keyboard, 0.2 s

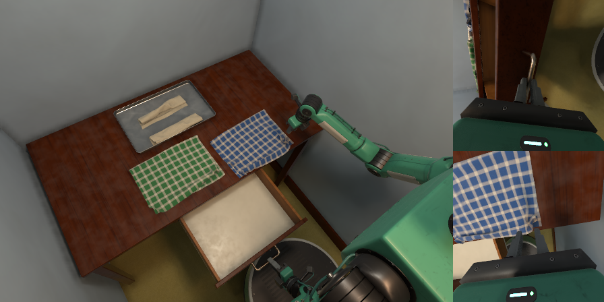R 401 1067 729, -7 99 11, 83 0 56, 26. L 307 1277 177, -47 55 69, 32 83 -45, 10. Base. Camera 1996, 8 87 49, 100 -9 0

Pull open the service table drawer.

L> d1 r1 s1 x10
